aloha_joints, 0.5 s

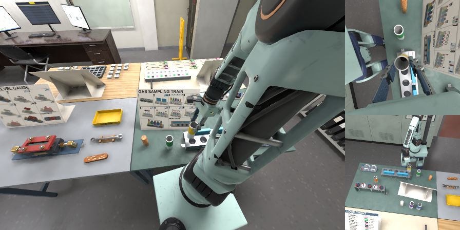R joints 57 2 26 138 14 47 -130, 282 -91 237, 0 22 -98, 100 -2 0, 43. Torso joints 444. Base. Head -16 52. Camera -9 115 753, 59 -17 -79, -28 -96 0
[0.999, 0.034, 0.461, 2.417, 0.240, 0.824, -2.264, 0.31, 0.444, 0.000, 0.000, 0.000, -0.280, 0.906]

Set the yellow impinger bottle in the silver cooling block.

[1.007, 0.123, 0.434, 2.452, 0.193, 0.708, -2.293, 0.20, 0.444, 0.000, 0.000, 0.000, -0.280, 0.905]
